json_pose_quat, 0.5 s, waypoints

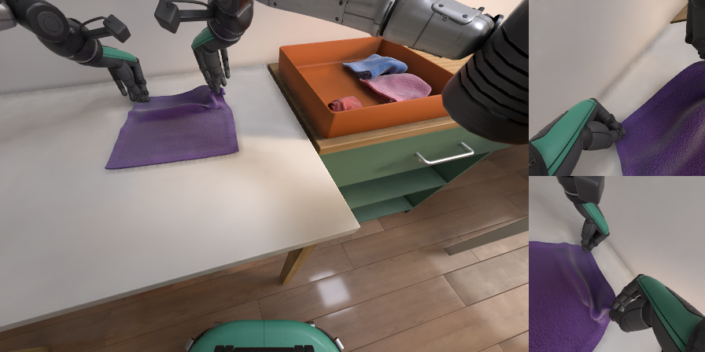R 686 119 854, 6 3 -100, 76 64 7, 0, tips 15 40 124, 16 57 125, 4 53 126, -13 48 122, -27 50 109. L 699 314 817, 0 -1 -100, -100 2 0, 0, tips 13 -47 124, 22 -49 125, 3 -46 125, -13 -47 122, -28 -49 110. Base. Head 0 32. Camera 244 0 1088, 60 0 -80, 0 -100 0
{"right": {"position": [0.686, 0.119, 0.854], "rotation": [0.020, 0.422, 0.906, 0.027], "gripper": 0.000, "thumb": [0.015, 0.040, 0.124], "index": [0.016, 0.057, 0.125], "middle": [0.004, 0.053, 0.126], "ring": [-0.013, 0.048, 0.122], "little": [-0.027, 0.050, 0.109]}, "left": {"position": [0.699, 0.314, 0.817], "rotation": [0.004, 0.698, -0.716, 0.004], "gripper": 0.000, "thumb": [0.013, -0.047, 0.124], "index": [0.022, -0.049, 0.125], "middle": [0.003, -0.046, 0.125], "ring": [-0.013, -0.047, 0.122], "little": [-0.028, -0.049, 0.110]}, "base": [0.000, 0.000, 0.000], "head": [-0.001, 0.559]}

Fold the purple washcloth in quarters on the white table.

{"right": {"position": [0.691, 0.119, 0.854], "rotation": [0.018, 0.424, 0.905, 0.026], "thumb": [0.019, 0.074, 0.106], "index": [0.020, 0.037, 0.117], "middle": [0.005, 0.041, 0.120]}, "left": {"position": [0.705, 0.315, 0.819], "rotation": [0.003, 0.695, -0.719, 0.004], "thumb": [0.020, -0.080, 0.106], "index": [0.018, -0.028, 0.116], "middle": [0.005, -0.036, 0.120]}}
